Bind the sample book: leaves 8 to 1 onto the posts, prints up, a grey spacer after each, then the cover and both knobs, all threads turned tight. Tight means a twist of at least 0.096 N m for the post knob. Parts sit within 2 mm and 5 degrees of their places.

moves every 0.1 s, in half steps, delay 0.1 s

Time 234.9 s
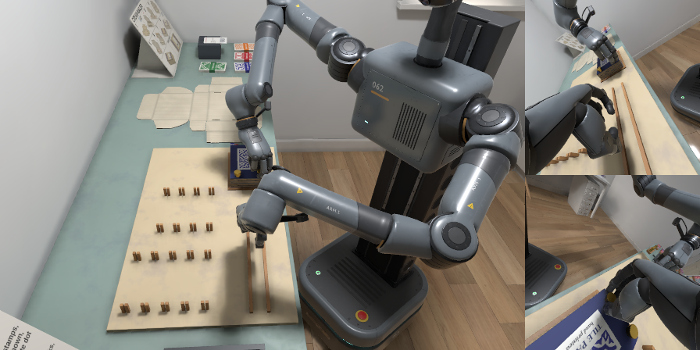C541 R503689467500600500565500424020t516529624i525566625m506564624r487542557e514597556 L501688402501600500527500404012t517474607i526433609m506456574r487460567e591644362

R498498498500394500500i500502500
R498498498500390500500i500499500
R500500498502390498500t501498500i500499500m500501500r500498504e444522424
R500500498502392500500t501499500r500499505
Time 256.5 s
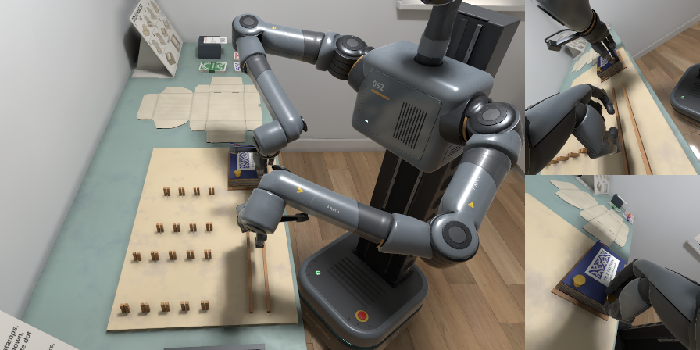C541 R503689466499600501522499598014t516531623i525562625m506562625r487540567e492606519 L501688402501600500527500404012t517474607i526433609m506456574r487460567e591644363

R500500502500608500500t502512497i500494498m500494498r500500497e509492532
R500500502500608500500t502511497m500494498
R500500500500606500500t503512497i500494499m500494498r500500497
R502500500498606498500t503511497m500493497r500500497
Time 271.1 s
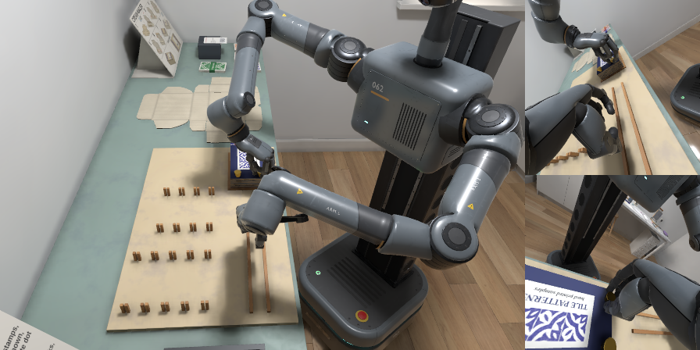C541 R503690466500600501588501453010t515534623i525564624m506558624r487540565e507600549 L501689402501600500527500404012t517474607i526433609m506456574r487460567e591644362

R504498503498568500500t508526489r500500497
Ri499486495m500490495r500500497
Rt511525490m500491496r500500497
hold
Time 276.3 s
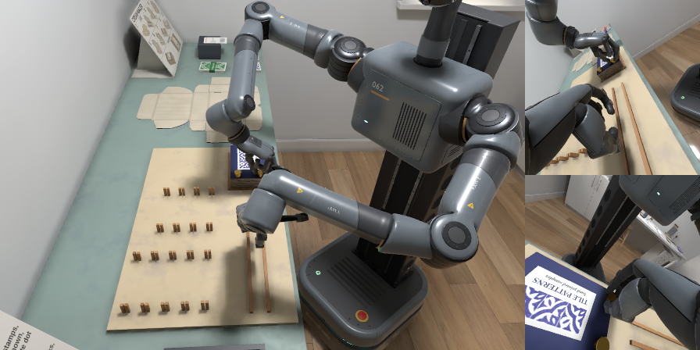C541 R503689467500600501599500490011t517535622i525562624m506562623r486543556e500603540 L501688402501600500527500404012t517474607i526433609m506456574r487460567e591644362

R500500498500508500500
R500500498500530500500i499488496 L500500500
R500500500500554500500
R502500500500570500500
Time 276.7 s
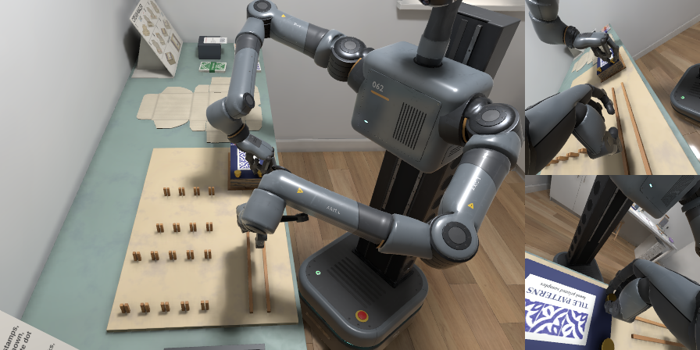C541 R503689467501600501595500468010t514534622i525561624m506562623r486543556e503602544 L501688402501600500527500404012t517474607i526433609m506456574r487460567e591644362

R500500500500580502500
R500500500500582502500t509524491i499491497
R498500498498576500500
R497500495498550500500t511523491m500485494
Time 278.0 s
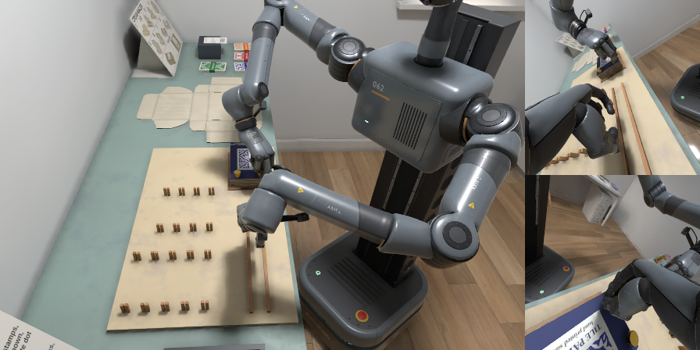C541 R504689467501600501562500421007t523537622i524557623m506565625r486543556e513598555 L501688402501600500527500404012t517474607i526433609m506456574r487460567e591644362

R492500497500476502500t498494500i500505500m500504500
R492502497500450500500t496490501i501509501m500504500r500499505e464506462
R494502497500420500500t494489501i501510501m500502500r500497506e449510443
R497500495502404500500t496493501i501509501r500498507
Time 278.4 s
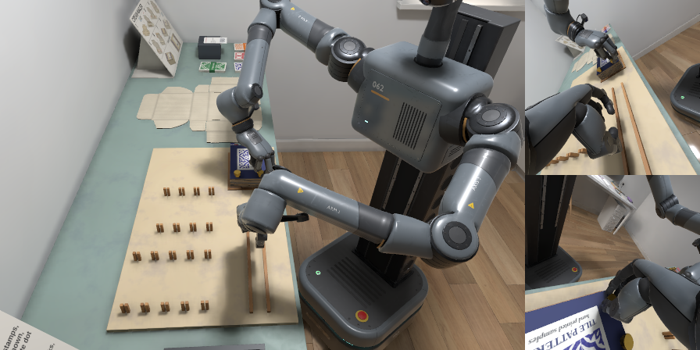C541 R503689466500600500586500449024t519528623i525566624m506569625r487541561e506599548 L501688402501600500527500404012t517474607i526433609m506456574r487460567e591644362

R502500498502400500500t498498501i500503501r500499505 L500500500
R502500500500400500500r500500504
R500500500500400500500i500498500
R500500498502400500500
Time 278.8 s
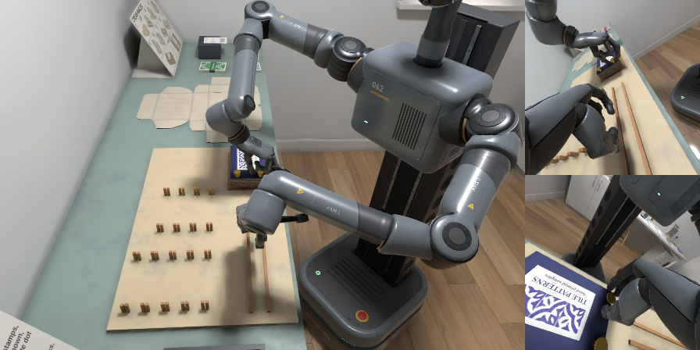C541 R503689466500600500598500519027t517525624i526569625m506569625r487540566e497604534 L501688402501600500527500404012t517474607i526433609m506456574r487460567e591644362

R500500498502400500500e474512437
R500498498502400500500
R502498500502400500500e485502453
R502500500502400500500
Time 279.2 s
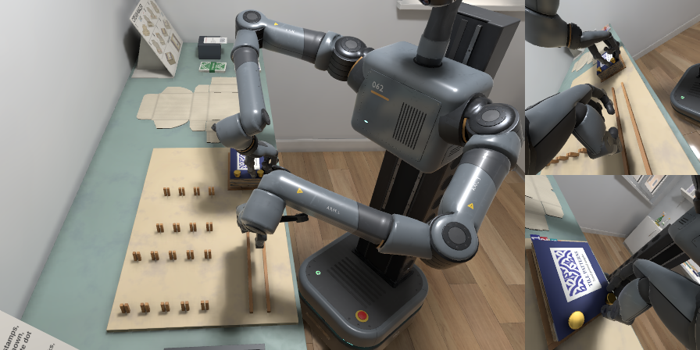C541 R503689466500600500567500575027t517525624i525569625m506569625r487540566e492606523 L501689402501600500527500404012t517474607i526433609m506456574r487460567e591644362

R500500500502400500500
R502500500502400500500e495500479
R502500500500402500500
R502498498500426500500
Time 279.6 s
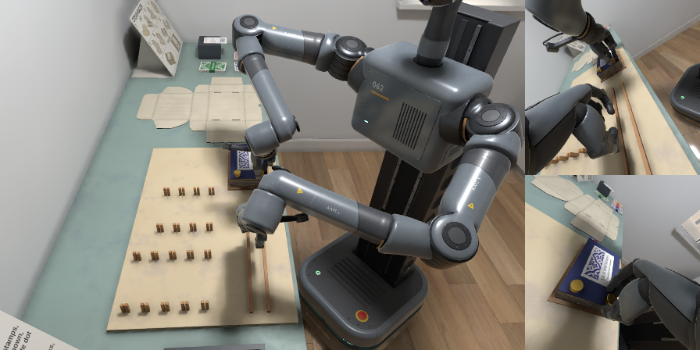C541 R503689466500600501499499600027t517525624i525569625m506569625r487540566e492606519 L501689402501600500527500404012t517474607i526433609m506456574r487460567e591644362

R502498500502460502500
R500500500502484502500
hold
hold
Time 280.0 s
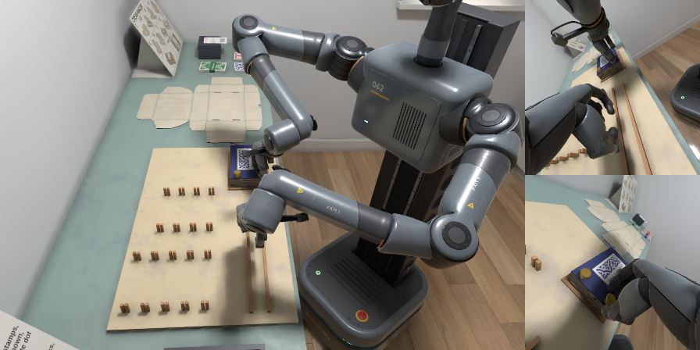C541 R503689465499600501472499596027t517525624i525569625m506569625r487540566e491606519 L501689402501600500527500404012t517474607i526433609m506456574r487460567e591644362

hold
hold
Rt499502500i500498500m500498500
R500500500500504500500t499505500i499494500m500495500
R500500500500508500500t500505500m500495500
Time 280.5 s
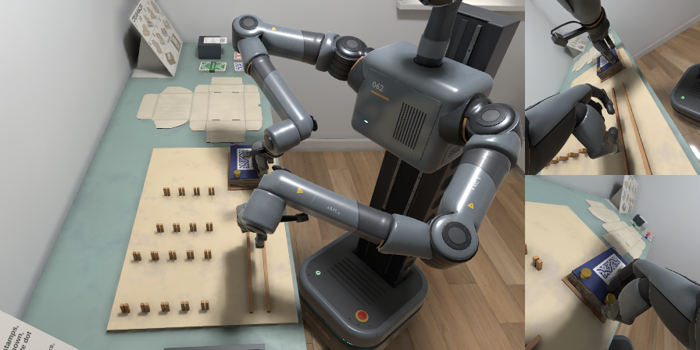C541 R503689465499600501474499597020t516528624i525565625m506566625r487540566e491607519 L501688402501600500527500404012t517474607i526433609m506456574r487460567e591644362

R500498500500518500500t500505500i499494500m500495500
R500498502500548500500t500502499i500498499m500499499
R500500502500580500500t501507498i500497499m500498499r500500499e500496500
R498500502500596500500t502511496i500496498m500497498r500500497
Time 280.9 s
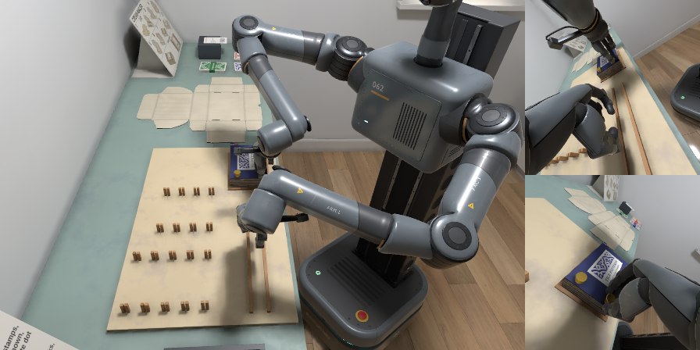C541 R503689465499600501518499598014t516531623i525562624m506562624r487540566e491606519 L501688402501600500527500404012t517474607i526433609m506456574r487460567e591644362

R498500502500598500500t502514496i500494498m500495498
R500502502500598498500r500500497
R502500502498598498500r500500497e512494538
R502500502500598500500t504511497r500500497
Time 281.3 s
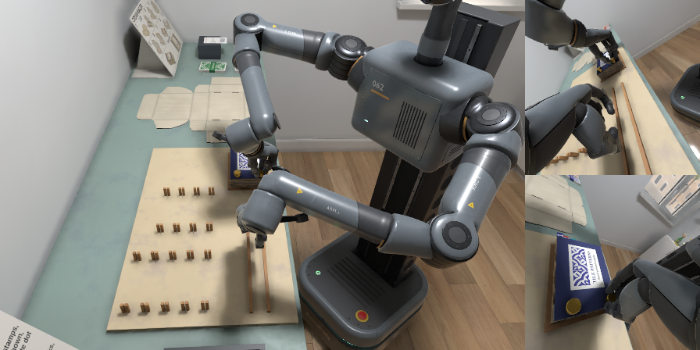C541 R502689466500600501574499567012t514533623i525561624m506562623r487540562e493606525 L501689402501600500527500404012t517474607i526433609m506456574r487460567e591644363

R502500502500598500500t506512497r500500497
R502502502498598500500r500500497
R499502504498592500500e531482560
R500500502498556498500r500501498
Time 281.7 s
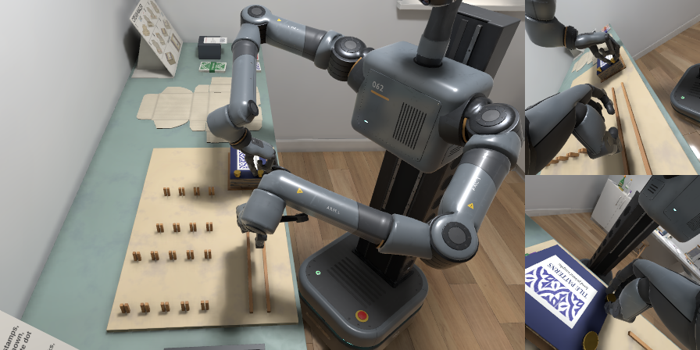C541 R503689466500600501600500500012t515533623i525561624m506562623r487540559e499603538 L501688402501600500527500404012t517474607i526433609m506456574r487460567e591644362

R500500498500520498500
R500502498t503509497i500497499r500501499
Rt503510497i500496499m500494498r500501499 L500500498
Rt504513495i500494498m500492497r500501499
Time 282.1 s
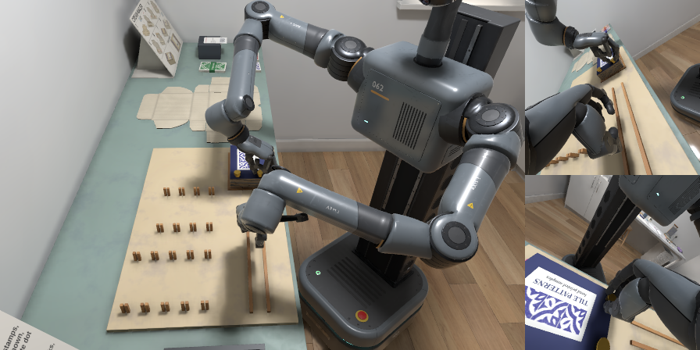C541 R503689467501600501600499491011t517533623i525560624m506562624r487542557e500602539 L501688402501600500527500404012t517474607i526433609m506456574r487460567e591644362

R503502496t505522492i499490497m500488495r500501500
R505502495500500502500t505524490i499489496
R505502497500504502500t504525490m500488495
R503502496500510500500
R503502496500532500500r500500499
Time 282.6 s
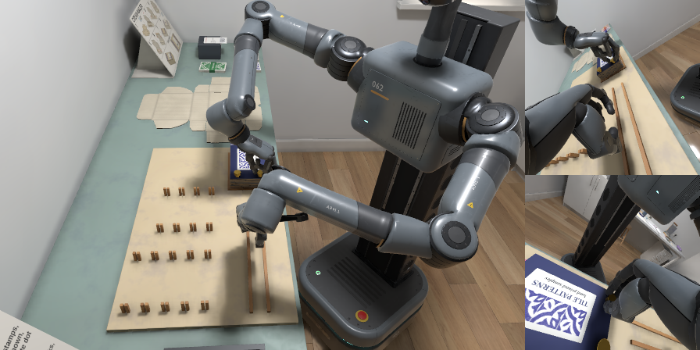C541 R503689467501600502599500484010t516533623i525559623m506561623r486543557e500602540 L501688402501600500527500404012t517474607i526433609m506456574r487460567e591644362

R503502496500558500500i499491497
R503502496498574502500 L500500500
R503502496498582502500t508526489m500487494
R501502494500582500500
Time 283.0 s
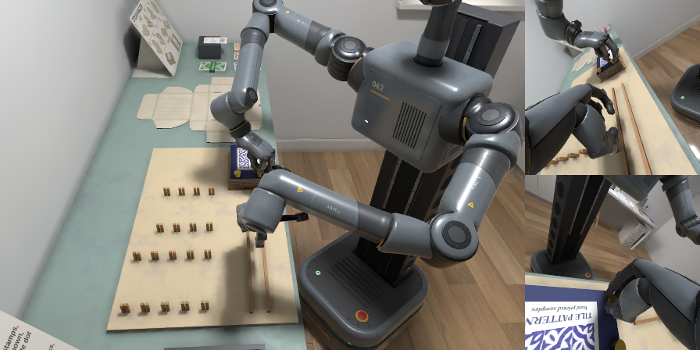C541 R504689467501600501575500434008t515534622i524555622m506563624r486543556e508599550 L501688402501600500527500404012t517474607i526433609m506456574r487460567e591644363

R497500493500574500500t508525490i500496499
R495500493498546502500m500484493
Rt502522491i500498499m500482492
Rt499519492i500497499m500482492
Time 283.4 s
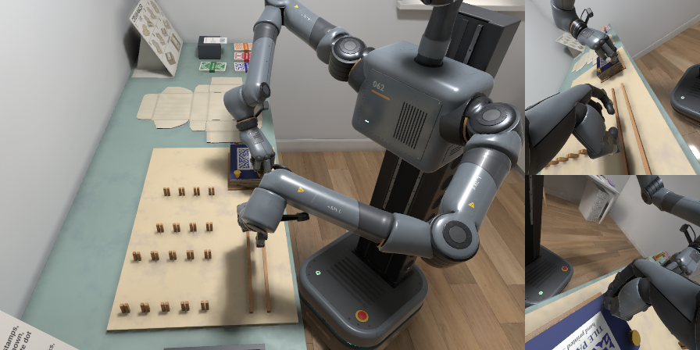C541 R505689467501600501554500416002t521539621i524553622m506563624r486543556e515597556 L501688402501600500527500404012t517474607i526433609m506456574r487460567e591644363

Rt499518493i500494498
hold
hold
Rt498520492m500484493
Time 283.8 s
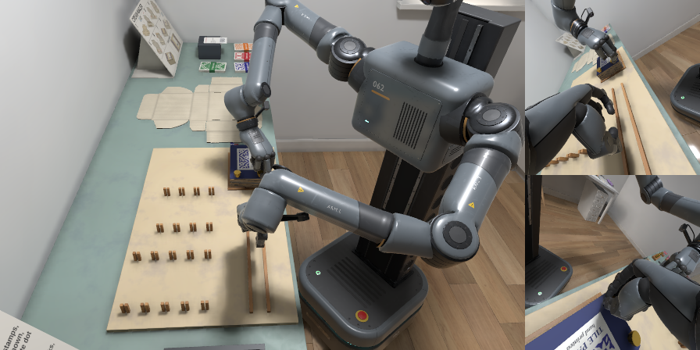C541 R505689467501600501554500416002t521538622i524551622m506562624r486543556e515597556 L501688402501600500527500404012t517474607i526433609m506456574r487460567e591644363

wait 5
Rt497520492m500484492
hold
Rt497516494i500497499m500487494
Rt499506498i500499499m500495498
Rt501500500i500501500m500501500
R489500494500498502500t500499500
R491500494500496502500t499498500i500502500m500501500
